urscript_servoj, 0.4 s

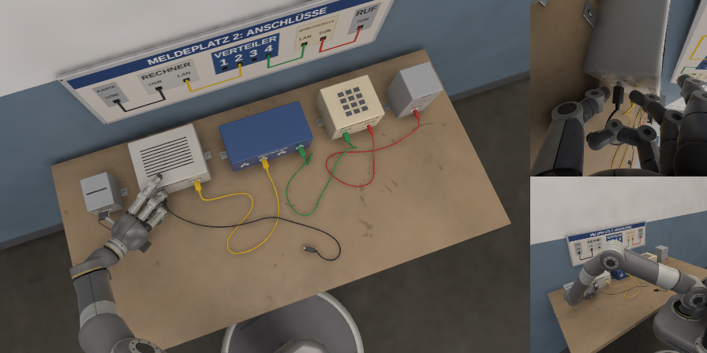R joints -39 55 -15 89 141 -77 -13, 691 55 867, 36 -84 -41, 4 -43 90, 29, tips 0 -25 181, 30 97 175, 0 27 177, -30 -25 119. Torso joints 693. Base. Camera 346 -74 2025, 20 -14 -97, -56 -83 1
servoj([-0.6870, 0.9682, -0.2697, 1.5554, 2.4668, -1.3464, -0.2205])
rq_move(206)
set_thumb([0.000, -0.025, 0.181])
set_index([0.030, 0.097, 0.175])
set_middle([0.000, 0.027, 0.177])
set_ring([-0.030, -0.025, 0.119])
set_torso([0.693])
set_base([0.000, 0.000, 0.0000])

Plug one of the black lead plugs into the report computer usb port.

servoj([-0.6767, 0.8183, -0.2726, 1.7423, 2.3166, -1.0545, -0.0563])
set_index([0.030, 0.096, 0.176])
set_middle([0.000, 0.026, 0.178])
set_ring([-0.030, -0.025, 0.120])
set_base([0.000, 0.000, -0.0003])
